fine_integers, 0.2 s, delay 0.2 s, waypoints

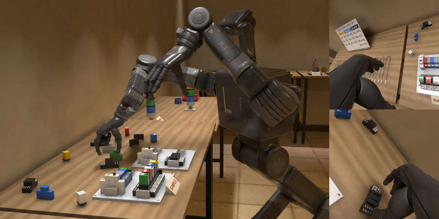R 574 -147 67, -1 0 -100, 97 -23 -1, 37, tips 15 11 125, 15 82 126, 7 44 74, -10 40 66, -22 39 59. L 486 232 338, 0 0 -100, -100 0 0, 96, tips 15 12 123, 21 -106 124, 4 -106 125, -13 -107 122, -28 -104 102. Base. Camera 901 1178 502, -39 -90 -20, -92 40 -3
57386,-14712,6674,-24602,-19493,105,3706,1477,1071,12471,1510,8181,12553,659,4373,7432,-970,4041,6616,-2160,3905,5908,48647,23243,33758,22206,-22187,20,9600,1506,1201,12308,2108,-10565,12424,399,-10619,12530,-1252,-10691,12154,-2811,-10439,10221,0,0,0

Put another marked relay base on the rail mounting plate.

57386,-14712,6074,-24607,-19552,69,3787,1479,1079,12472,1440,8154,12549,661,4378,7371,-977,4016,6583,-2126,3911,5851,48546,23260,33810,22216,-22192,-12,9600,1506,1201,12308,2108,-10565,12424,399,-10619,12530,-1252,-10691,12154,-2811,-10439,10221,8,-19,1
